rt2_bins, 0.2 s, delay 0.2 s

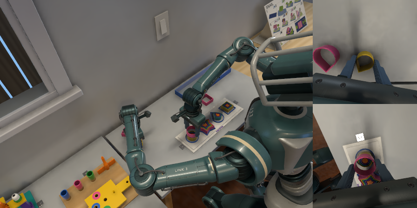R 332 141 70, 0 0 -100, 100 -1 0, 53. L 489 345 24, -1 0 -100, -97 24 1, 44. Base. Camera -140 649 963, 57 -40 -71, -66 -75 -10

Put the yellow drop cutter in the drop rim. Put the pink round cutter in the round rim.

0 128 128 119 128 128 128 140 128 128 128 128 128 128 163 128 128 128
